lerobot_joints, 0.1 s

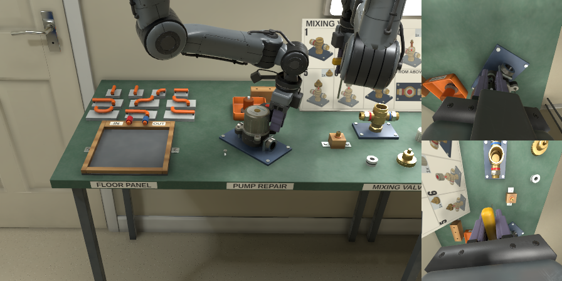R joints -17 -8 15 117 -21 -99 -95, 321 -280 198, 0 0 -100, -99 -17 0, 21. L joints 11 -2 -68 72 -31 -82 -18, 235 -92 73, 6 12 -99, -90 44 0, 19. Torso joints 691. Base. Camera -767 89 701, 83 1 -56, 1 -100 0
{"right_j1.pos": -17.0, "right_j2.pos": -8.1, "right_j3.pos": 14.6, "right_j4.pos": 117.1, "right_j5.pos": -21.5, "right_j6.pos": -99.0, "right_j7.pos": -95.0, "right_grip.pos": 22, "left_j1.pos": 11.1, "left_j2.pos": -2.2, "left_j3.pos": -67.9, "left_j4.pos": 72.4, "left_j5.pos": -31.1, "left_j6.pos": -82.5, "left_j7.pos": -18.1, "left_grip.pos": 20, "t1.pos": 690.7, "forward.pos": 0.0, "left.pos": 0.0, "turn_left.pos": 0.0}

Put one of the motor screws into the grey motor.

{"right_j1.pos": -17.0, "right_j2.pos": -8.1, "right_j3.pos": 14.6, "right_j4.pos": 117.2, "right_j5.pos": -21.5, "right_j6.pos": -99.1, "right_j7.pos": -95.0, "right_grip.pos": 16, "left_j1.pos": 11.1, "left_j2.pos": -2.1, "left_j3.pos": -67.9, "left_j4.pos": 72.6, "left_j5.pos": -31.2, "left_j6.pos": -82.4, "left_j7.pos": -18.1, "left_grip.pos": 21, "t1.pos": 690.7, "forward.pos": 0.0, "left.pos": 0.0, "turn_left.pos": 0.0}
